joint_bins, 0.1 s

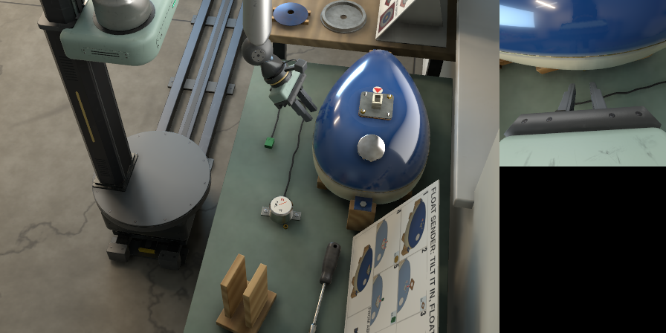R joints -8 54 -26 124 -22 -38 34, 558 -132 62, 62 -13 -77, -20 -98 0, 26. Torso joints 582. Camera 680 -1315 1399, -14 59 -80, 98 19 -4

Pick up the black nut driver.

128 130 129 126 130 129 129 61 128
